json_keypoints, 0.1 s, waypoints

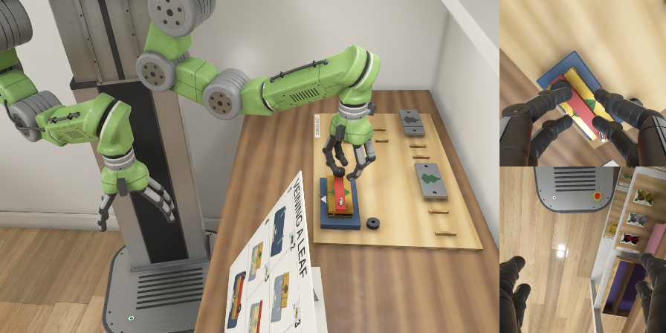R 316 38 92, 0 0 -100, 0 100 0, 126, tips 18 -74 147, 18 74 147, -18 74 147, -18 -74 147. L 261 528 105, 0 0 -100, 79 62 0, 24, tips 18 20 147, 18 -20 147, -18 -20 147, -18 20 147. Base. Camera 1057 242 755, -79 6 -61, 12 99 -7
{"right": {"points": [315.9, 38.3, 211.8, 315.7, -34.9, 91.9, 315.7, 111.2, 91.7], "thumb": [18.4, -73.8, 146.7], "index": [18.4, 73.6, 146.7], "middle": [-18.4, 73.6, 146.7], "ring": [-18.4, -73.6, 146.7]}, "left": {"points": [261.0, 528.4, 225.4, 278.2, 541.4, 105.3, 243.7, 514.4, 105.5], "thumb": [18.2, 19.9, 146.7], "index": [18.4, -19.9, 146.7], "middle": [-18.4, -19.7, 146.7], "ring": [-18.4, 19.7, 146.6]}, "base": [0.0, 0.0, 0.000]}

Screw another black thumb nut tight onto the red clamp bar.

{"right": {"points": [315.6, 37.7, 211.8, 315.5, -35.4, 91.8, 315.6, 110.7, 91.7]}, "left": {"points": [278.6, 532.7, 224.9, 289.4, 550.9, 104.8, 267.7, 513.2, 105.0], "thumb": [18.5, 20.2, 147.2], "index": [18.4, -19.6, 146.6], "ring": [-18.4, 20.4, 147.0]}, "base": [-0.1, 0.2, 0.000]}
